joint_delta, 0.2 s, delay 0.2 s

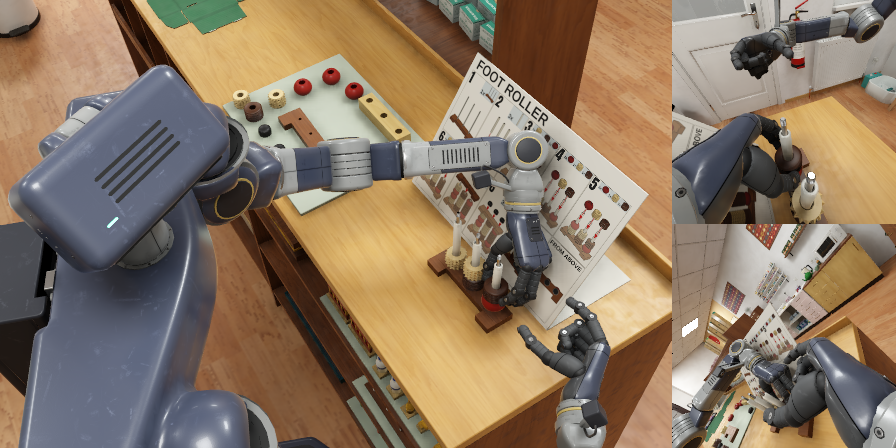R joints 28 35 -51 65 116 -58 -1, 533 28 1022, -36 93 0, 93 36 0, 50, tips 15 3 124, 15 91 125, 6 44 75, -10 40 66, -21 39 60. L joints 34 57 -57 51 91 -95 -51, 501 161 921, -47 -16 -87, -33 94 0, 41, tips 16 -20 124, 24 -75 125, 6 -75 125, -10 -43 56, -22 -42 51. Torso joints 630. Base. Camera 231 -490 1972, 1 63 -78, 99 -14 -10

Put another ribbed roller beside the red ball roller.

R500500500501500500500500m500500500r500500500l501500499 L513512490523517495521505t499504500i500501500m500500500r500500500l501500500 B500500500
